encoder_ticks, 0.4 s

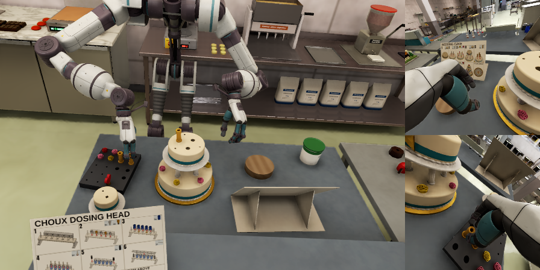R joints 79 47 -86 113 29 -61 65, 658 -106 97, -1 0 -100, 98 22 -1, 28, tips 21 34 153, 30 82 155, 6 83 155. L joints 19 37 -3 130 14 -85 70, 593 329 191, 24 -26 -94, -76 -65 -1, 37, tips 22 -29 154, 30 -87 155, 6 -87 154. Torso joints 494. Base. Camera 1684 205 1021, -79 1 -61, -5 100 8
2941,2585,1075,3328,2376,1348,2792,28,21,34,153,30,82,155,6,83,155,2259,2474,2009,3533,2209,1081,2849,37,22,-29,154,30,-87,155,6,-87,154,494,0,0,2048

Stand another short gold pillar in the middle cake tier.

2927,2580,1074,3315,2360,1361,2795,28,21,34,154,30,82,155,6,82,155,2259,2474,2009,3533,2209,1081,2849,37,22,-29,154,30,-87,155,6,-86,154,494,0,0,2048
